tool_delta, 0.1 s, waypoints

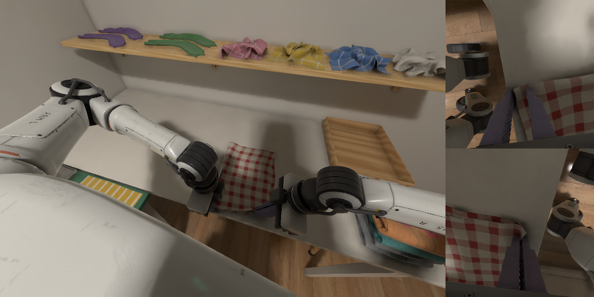R 116 484 154, -33 93 14, -30 3 -95, 3. L -33 492 181, 6 100 4, 30 -6 95, 23. Base. Head 24 49. Camera 1285, 0 76 65, 100 0 0

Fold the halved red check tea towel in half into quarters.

R500500500500500500502 L500507504500499500485 B500500500 E499500
